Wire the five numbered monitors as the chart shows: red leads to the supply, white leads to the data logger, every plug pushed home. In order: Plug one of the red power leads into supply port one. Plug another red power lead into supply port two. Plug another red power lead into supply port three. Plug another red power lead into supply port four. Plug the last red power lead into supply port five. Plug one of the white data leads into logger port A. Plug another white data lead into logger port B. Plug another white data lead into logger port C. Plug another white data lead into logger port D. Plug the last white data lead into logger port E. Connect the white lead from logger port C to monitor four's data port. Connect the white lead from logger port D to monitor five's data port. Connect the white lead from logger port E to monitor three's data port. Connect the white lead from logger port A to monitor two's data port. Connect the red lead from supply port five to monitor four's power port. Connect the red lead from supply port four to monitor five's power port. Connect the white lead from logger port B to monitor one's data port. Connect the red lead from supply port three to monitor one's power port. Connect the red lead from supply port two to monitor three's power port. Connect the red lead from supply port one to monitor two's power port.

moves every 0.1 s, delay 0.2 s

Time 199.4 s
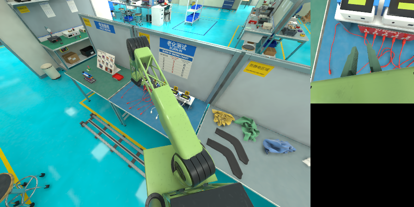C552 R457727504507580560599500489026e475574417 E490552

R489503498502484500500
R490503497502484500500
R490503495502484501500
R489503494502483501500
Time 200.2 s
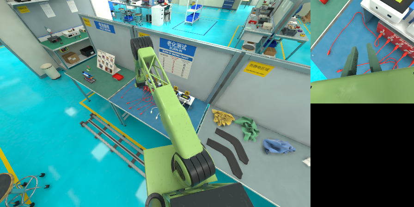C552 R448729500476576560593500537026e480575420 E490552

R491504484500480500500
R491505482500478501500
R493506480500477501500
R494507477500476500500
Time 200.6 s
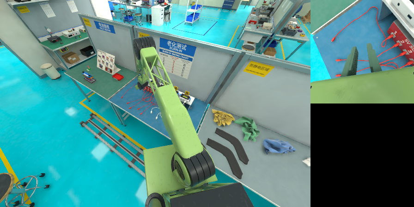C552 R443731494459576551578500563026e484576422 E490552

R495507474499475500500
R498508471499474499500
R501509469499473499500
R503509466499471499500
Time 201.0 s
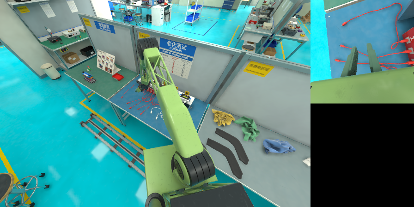C552 R441734483444576532550500587026e489578425 E490552

R507510464499470498500
R512510463499469497500
R516510463500469497500
R520511463500470497500
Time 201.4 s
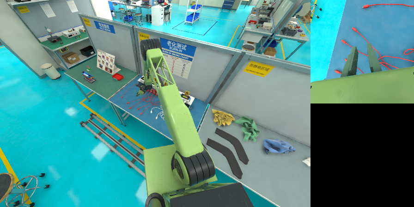C552 R443739468438578505508500600026e494580427 E490552

R523511463500469496500
R526511465501469496500
R530511467501469497500
R534511469501469497500
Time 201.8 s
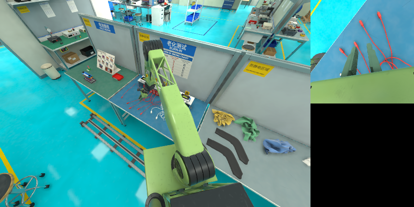C552 R452743451446581478462499592026e497582429 E490552

R536511472502470497500
R536510475502471497500
R536510479502472498500
R534513484502474498500
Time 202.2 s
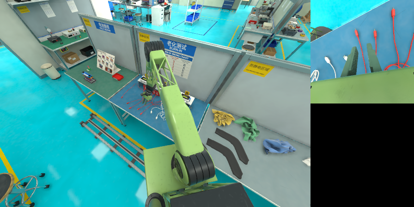C552 R467748438464584460425500566026e499584430 E490552

R531517487502476499500
R526520490502479499500
R522521494501482499500
R515518497500486500500
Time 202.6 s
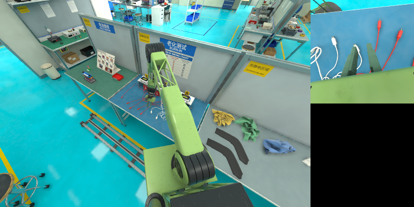C552 R482755431483586452406499533026e501588432 E490552

R508512498500492500500
R504506499501496499500
R501503500
R500501500500499500500
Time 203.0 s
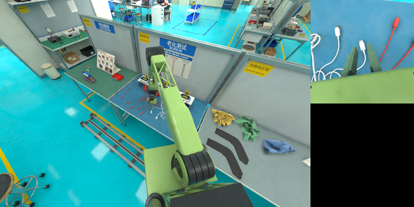C552 R488761429492586450401500516026e501594433 E490552

hold
R500500500
hold
hold
R500501500
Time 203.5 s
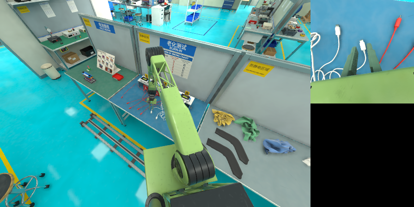C552 R488762429493587451401500515026e500595433 E490552

R500504498
R500508496
R500512495500501500500
R500515495
R500514496
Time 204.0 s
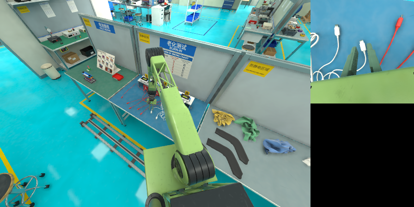C552 R488764428493587451401500515026e500597434 E490552

R500512498
R500510500
R500508500
R500506500
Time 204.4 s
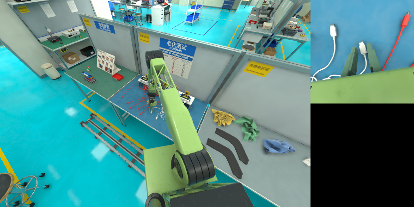C552 R488770427492587450401500516026e499602435 E490552

R500505500
R500504500
hold
R500501499
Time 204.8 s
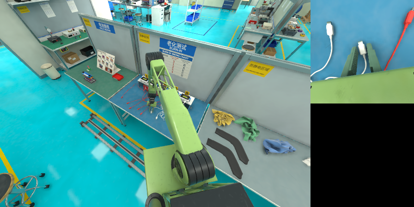C552 R488773427492587451401500516026e499605435 E490552

R500501499500500500474
R500500500
hold
hold
